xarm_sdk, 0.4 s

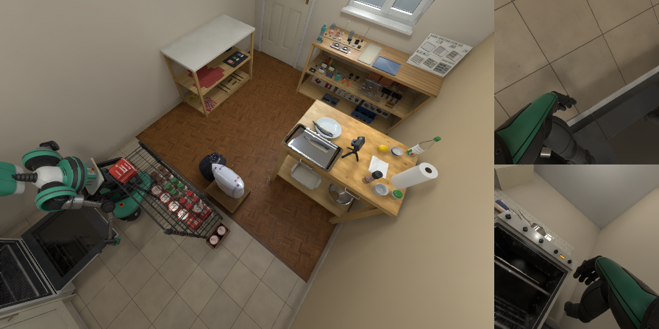R 422 -189 584, 95 18 -26, 25 5 97, 48, tips 15 16 124, 21 78 125, 4 78 125, -12 79 121, -28 80 109. L 304 404 263, 39 -76 -51, 4 -54 84, 96, tips 15 12 123, 21 -106 124, 4 -106 125, -12 -107 122, -28 -104 102. Base. Camera -669 1280 2077, -30 -31 -90, -76 65 2
right.set_servo_cartesian([421.6, -188.7, 583.7, 105.0, 0.0, 101.0])
right.set_gripper_position(423)
right.move_thumb(14.9, 15.6, 124.1)
right.move_index(21.2, 78.3, 125.1)
right.move_middle(3.9, 78.4, 125.3)
right.move_ring(-12.5, 78.8, 121.4)
right.move_little(-27.6, 80.5, 109.4)
left.set_servo_cartesian([303.8, 403.9, 262.7, 121.2, -10.5, 21.0])
left.set_gripper_position(850)
left.move_thumb(14.7, 12.2, 122.7)
left.move_index(21.3, -105.7, 124.2)
left.move_middle(4.2, -106.5, 125.3)
left.move_ring(-12.2, -107.0, 121.9)
left.move_little(-28.0, -104.2, 102.3)
base.move(0.0, 0.0, 0.0)

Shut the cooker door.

right.set_servo_cartesian([421.5, -188.9, 583.8, 105.0, 0.0, 101.0])
right.set_gripper_position(421)
right.move_thumb(15.0, 15.7, 124.1)
right.move_ring(-12.5, 78.1, 121.3)
right.move_little(-27.7, 80.2, 109.3)
left.set_servo_cartesian([313.8, 355.9, 254.9, 121.4, -10.5, 21.0])
left.move_thumb(14.8, 12.6, 122.2)
left.move_index(21.3, -105.7, 124.4)
left.move_middle(4.3, -107.2, 124.9)
left.move_ring(-12.2, -107.0, 122.0)
left.move_little(-28.5, -104.0, 101.8)
base.move(0.2, 0.0, 0.0)
